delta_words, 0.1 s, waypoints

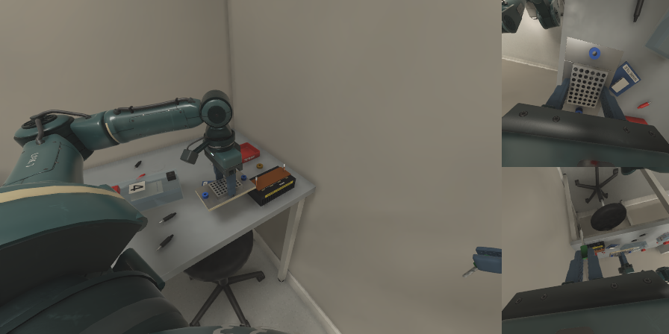R 341 267 136, -42 71 56, -81 -2 -59, 10. L -69 344 382, 1 100 1, -58 -1 81, 55. Base. Head 36 37. Camera 458, 0 60 80, 100 0 0

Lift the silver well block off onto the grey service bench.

R right 0 tipright 1 close 10 L left 11 down 58 near 8 tipnear 1 ccw 1 close 11 B500500500 E497501
